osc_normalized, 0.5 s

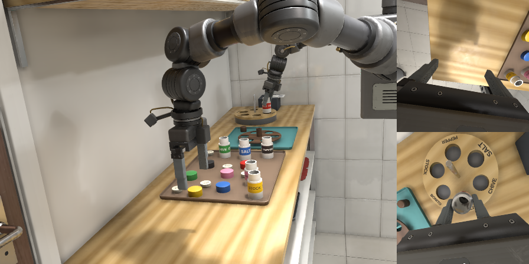R 586 -619 99, 34 -6 -94, -18 -98 0, 43. L 480 540 182, 0 0 -100, 0 -100 0, 110. Base. Camera 121 1273 504, 40 -88 -27, -92 -39 -10

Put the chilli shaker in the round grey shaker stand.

[-0.001, 0.004, -0.070, 0.000, 0.000, 0.000, 0.40, 0.000, 0.000, 0.000, 0.000, 0.000, 0.000, -1.00, 0.000, 0.000, 0.000]
